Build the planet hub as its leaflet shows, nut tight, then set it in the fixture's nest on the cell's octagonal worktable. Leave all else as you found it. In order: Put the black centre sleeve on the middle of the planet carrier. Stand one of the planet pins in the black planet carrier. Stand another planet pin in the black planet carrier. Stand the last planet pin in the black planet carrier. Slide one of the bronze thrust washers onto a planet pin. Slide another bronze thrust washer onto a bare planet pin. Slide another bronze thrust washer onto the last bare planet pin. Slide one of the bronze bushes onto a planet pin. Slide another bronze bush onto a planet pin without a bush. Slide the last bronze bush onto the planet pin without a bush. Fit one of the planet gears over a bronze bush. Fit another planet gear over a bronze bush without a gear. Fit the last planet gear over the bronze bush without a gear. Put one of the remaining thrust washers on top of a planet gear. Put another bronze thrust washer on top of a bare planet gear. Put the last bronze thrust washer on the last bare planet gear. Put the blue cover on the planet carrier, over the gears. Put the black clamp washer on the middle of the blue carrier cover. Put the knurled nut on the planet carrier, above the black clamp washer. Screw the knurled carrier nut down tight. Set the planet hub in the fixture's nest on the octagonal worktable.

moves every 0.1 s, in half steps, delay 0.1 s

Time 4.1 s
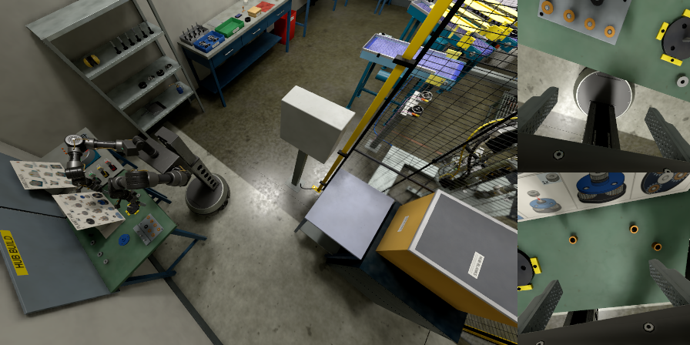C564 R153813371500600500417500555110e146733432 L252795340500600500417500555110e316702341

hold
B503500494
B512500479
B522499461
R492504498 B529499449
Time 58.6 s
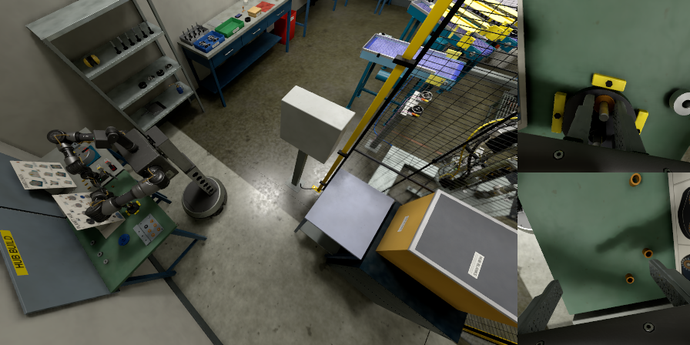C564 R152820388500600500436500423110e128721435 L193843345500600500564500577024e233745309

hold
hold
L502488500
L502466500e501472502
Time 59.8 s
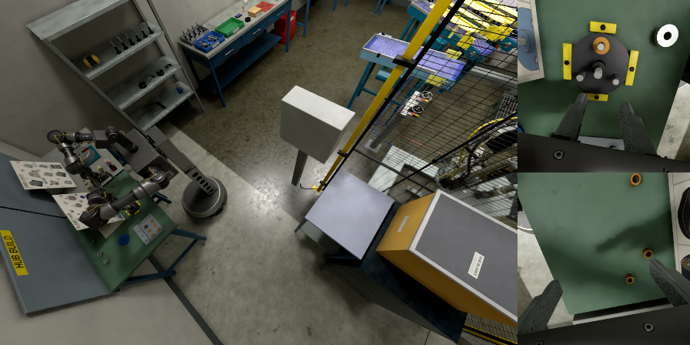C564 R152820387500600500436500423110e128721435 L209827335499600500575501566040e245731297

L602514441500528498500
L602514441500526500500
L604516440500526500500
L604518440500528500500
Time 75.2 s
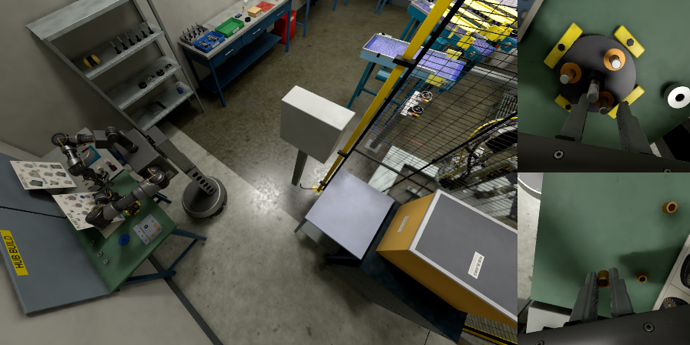C564 R152825387500600500483500402015e126729435 L206838343500600500517500599035e240742300

R568498443 L542432465500512500500e545438468
R584500431 L566460443500520498500
R589500426 L580480430500526498500
R589500426e547496396 L585490425500528498500
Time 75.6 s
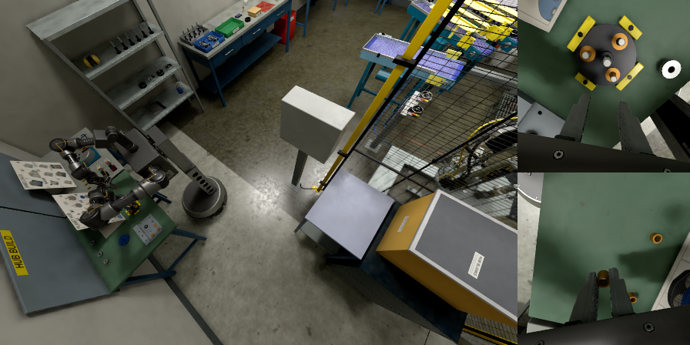C564 R164825378500600500483500401015e130729420 L212824338500600500524500597035e248730294

R589500428e555494398 L587492427500528500500
R589498428 L587492427500526500500
R589500428 L587492427500526500500
R589500428 L587492427500526500500
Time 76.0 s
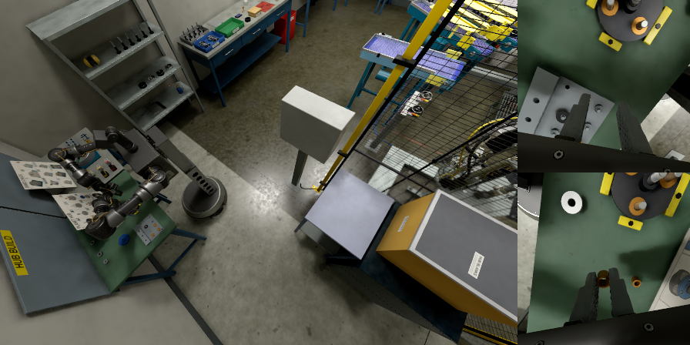C564 R181825363500600500483500402015e141729400 L229822323500600500541500591035e266728282

R586500429 L584492429500528500500e611492460
R581498434 L579494434499526498500
R571500442 L569494441499522498500
R555500456 L553494456500516498500
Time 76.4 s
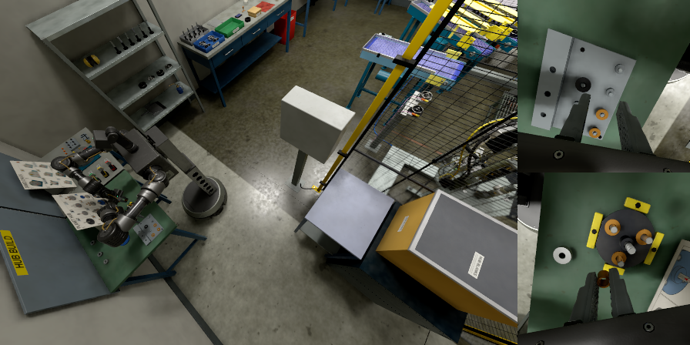C564 R197825350500600501483500401015e154730384 L245821309500600500557500582035e287727273

R537500470e536496472 L534496472500510500500
R519498484 L519498484500506500500
hold
R500500500
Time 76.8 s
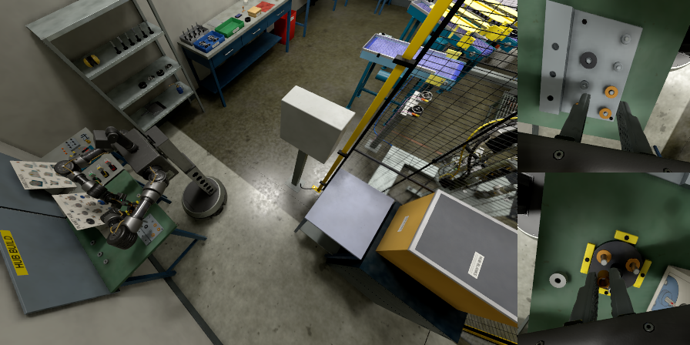C564 R206825343500600500483500401015e162730377 L253820303500600500564500577035e299728271

hold
hold
R500522500
R500542500
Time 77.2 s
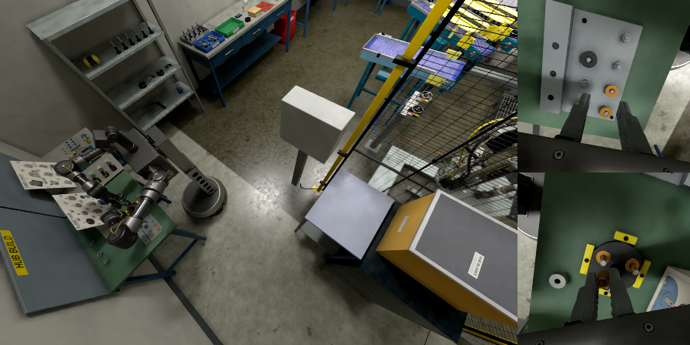C564 R206825343500600500483500401015e162730377 L253820303500600500564500577035e300728271

R500550500
R500542500
R500528500
R501520502
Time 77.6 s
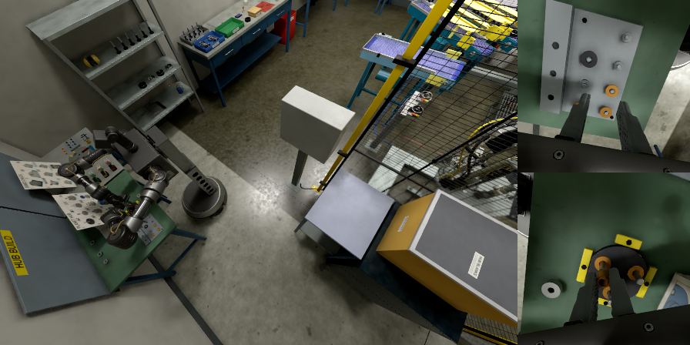C564 R206833343500600500483500401015e163736375 L253820302500600500564500577035e300728271

R500524502
R500532502
R500532500
R500524500
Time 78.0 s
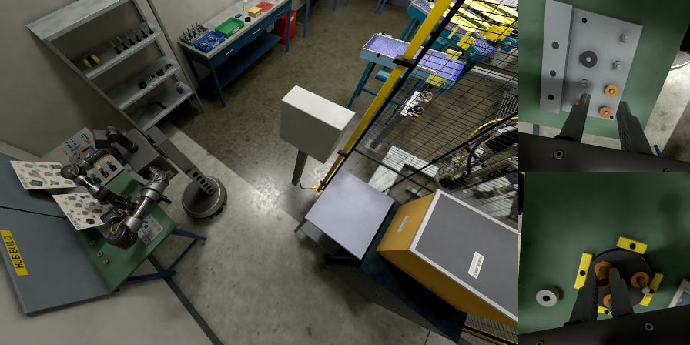C564 R206839343500600500483500401015e163741375 L254820303500600500564500577035e300728271

hold
R500504500
hold
hold
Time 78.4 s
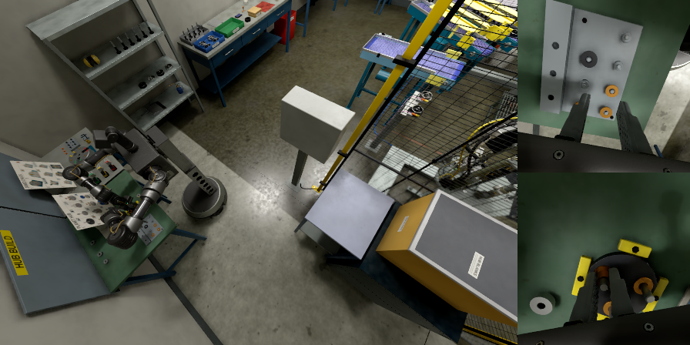C564 R206842343500600500483500401015e163743374 L253820303500600500564500577035e299728271

hold
R500500500500500500510
R500500500500500500509
hold
hold
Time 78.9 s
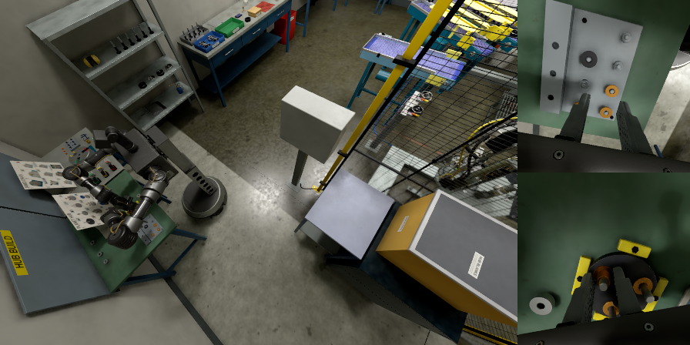C564 R206842343500600500483500401024e163743374 L253820303500600500564500577035e299728271

R500488502
R500466502
R498440501
R495420503e496432515
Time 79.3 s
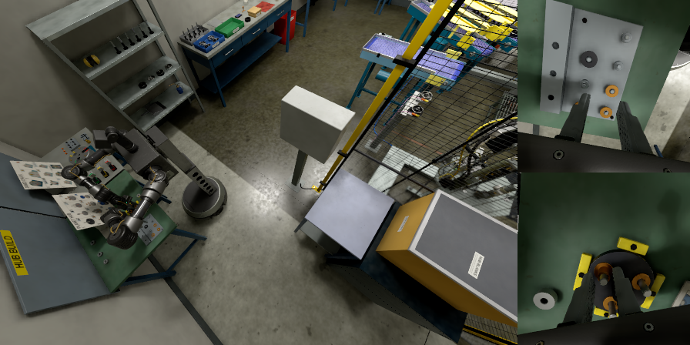C564 R206838343500600500483500401024e163741375 L253820302500600500564500577035e300728271

R486426507500504500500e488438522
R472452511500514500500
R458482520500526500506 L500498500
R448496524500536500500
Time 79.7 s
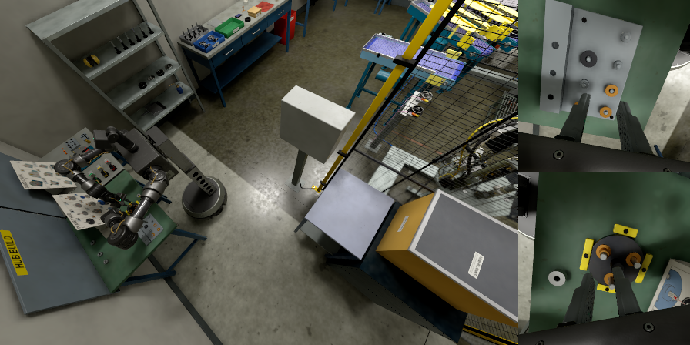C564 R202826344500600500477500403024e160731378 L254820303500600500564500577035e300728271

R444504527500540500500
R439506528500542500500
R437508529500542500500
R435508529500542500500
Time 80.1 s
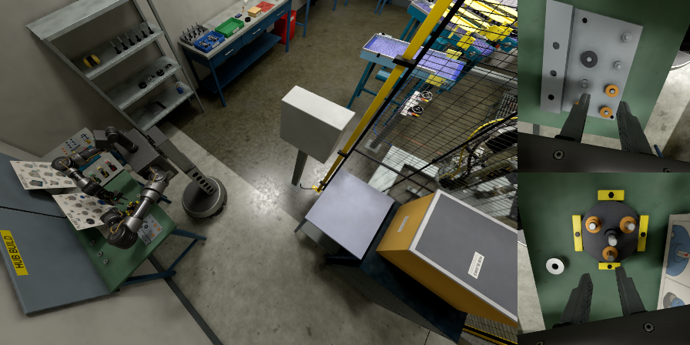C564 R191826349500600499452499412030e151732386 L253820302500600500564500577035e300728271

R434508531500542500500
R434508531500540500500
R434508531500540500500e462502550
R434508531502542500500
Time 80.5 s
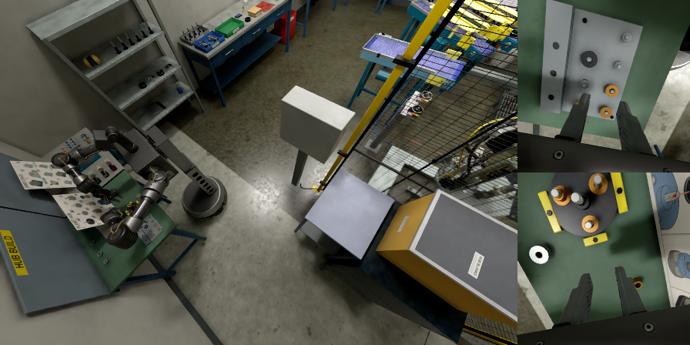C564 R179828355500600499430500429030e142734395 L253820302500600500564500577035e300728271

R434508531500542500500
R437508529500542500500
R434508531500542500500
R434508531500540500500
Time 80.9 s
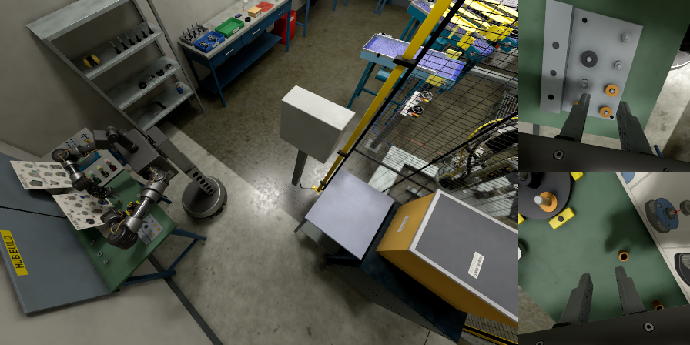C564 R166830361500600500413500451030e135735406 L253820302500600500564500577035e300728271

R434508531500540500500
R435508529500542500500
R437508529500542500500
R437510529500542500500e482506545
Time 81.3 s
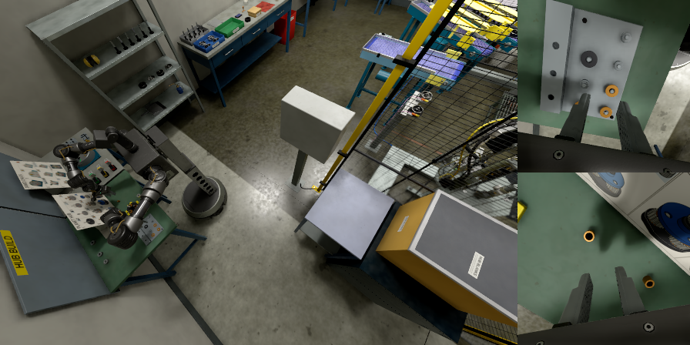C564 R153831367500600500403500477030e130738416 L253820302500600500564500577035e300728271

R441510528500540500500
R446508525500540502500
R451512522501538502500
R456514520502532500500
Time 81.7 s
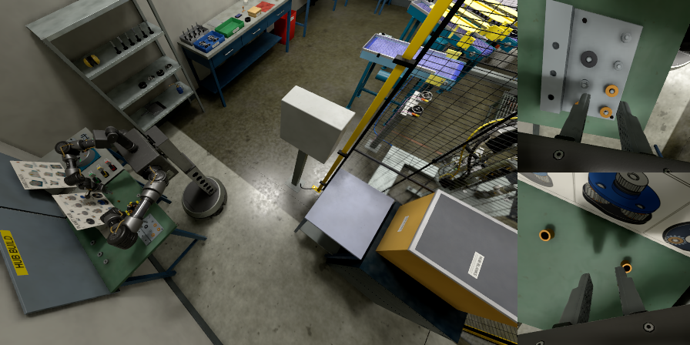C564 R142833372500600500400500504030e127739424 L253820303500600500564500577035e300728271

R463520517500522500500
R474522512
R486518507
hold
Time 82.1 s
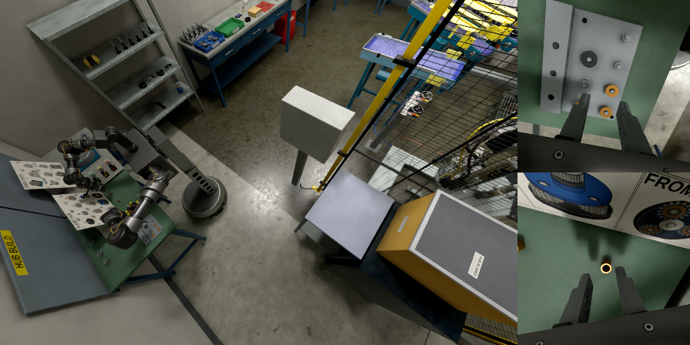C564 R135837375500600500402500517030e125742429 L253820303500600500564500577035e300728271

hold
R500500500
hold
R500504502
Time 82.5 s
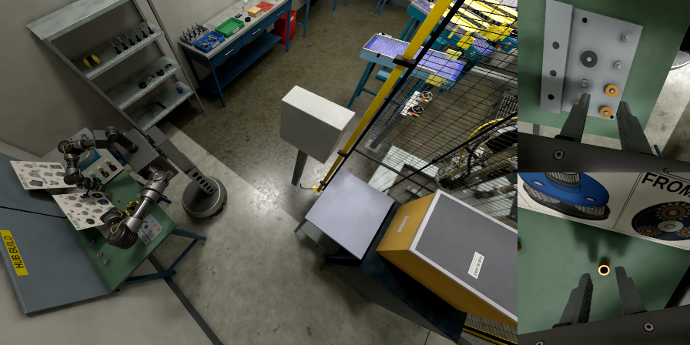C564 R135838375500600500401500517030e125743429 L254820302500600500564500577035e300728271

R502518500
R502536500
R502540499
R500534498
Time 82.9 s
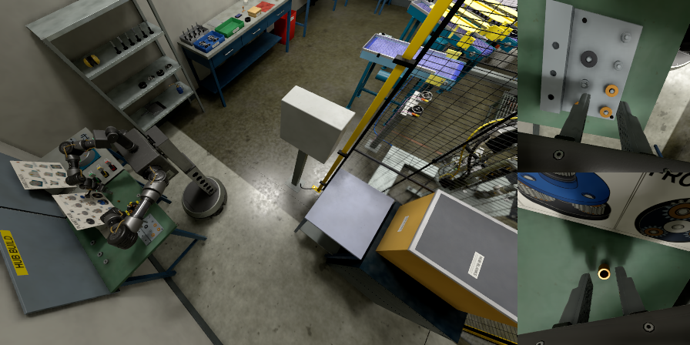C564 R135842375500600500401500517030e125745428 L253820303500600500564500577035e300728271

R498520500
hold
hold
R502498500500500500470
hold
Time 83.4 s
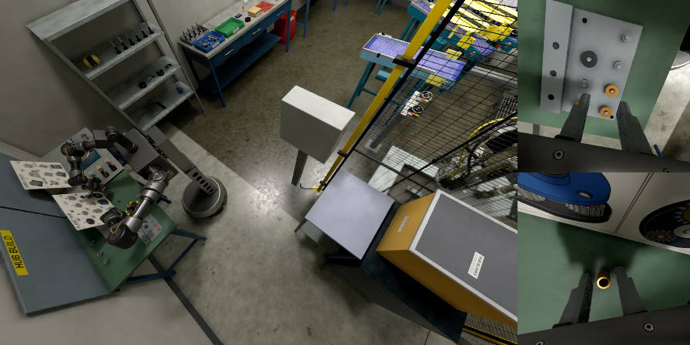C564 R135845375500600500401500517030e125748428 L253820303500600500564500577035e300728271

hold
R500500500
hold
hold
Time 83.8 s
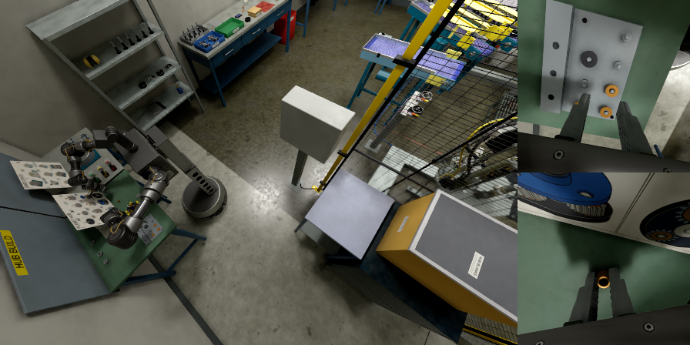C564 R135845375500600500401500517015e125748428 L253820302500600500564500577035e300728271

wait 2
R505480497e500478498
R513460491
R538446475
R564450459
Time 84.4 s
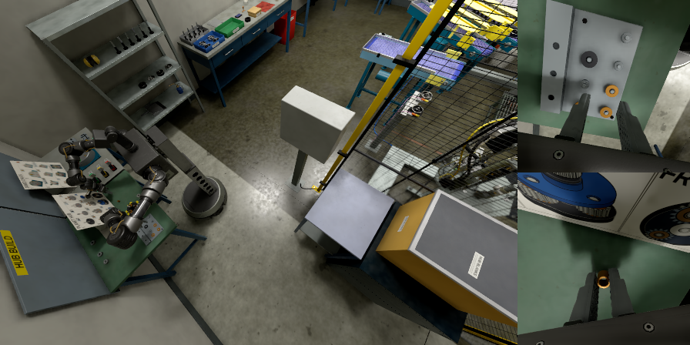C564 R136841373500600500401500517015e125745427 L253820303500600500564500577035e299727271

R582460445
R591472437
R594482433e538484415
R595484436e551470408 L500500500
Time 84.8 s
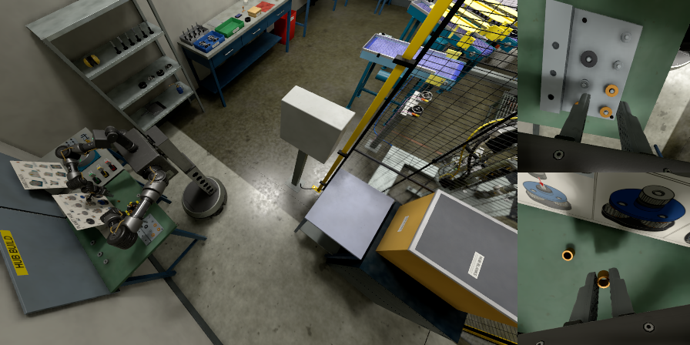C564 R152834363500600500401500517015e129741416 L253820302500600500564500577035e299727271

R594482438e556470409
R596480438e557478415
R594482438e557488422
R595482436e564494421
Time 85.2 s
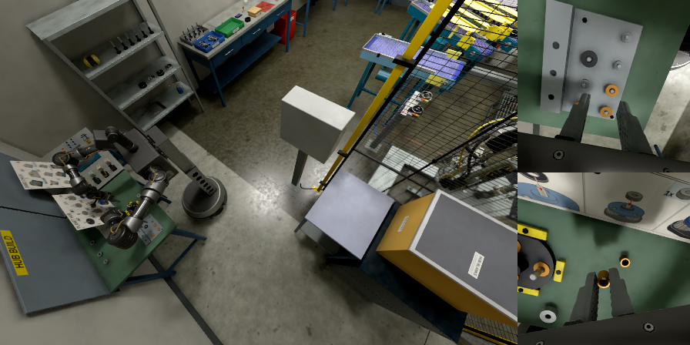C564 R171830351499600500401499517015e139736399 L254820302500600500564500577035e300728271

R593484435e566492426
R590484438
R582484445
R570486454
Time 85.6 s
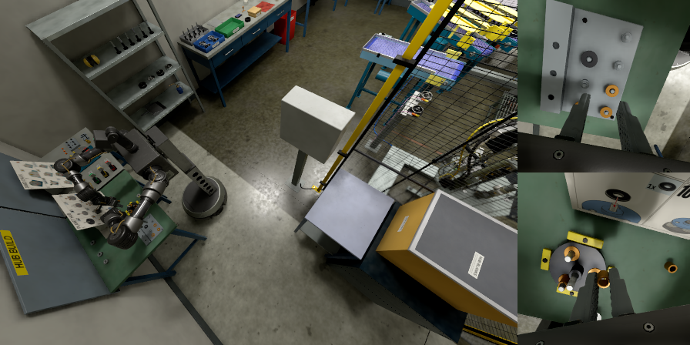C564 R188827339500600500401500517015e152735384 L253820302500600500564500577035e300728271

R547490469
R528494480
R513498491
hold
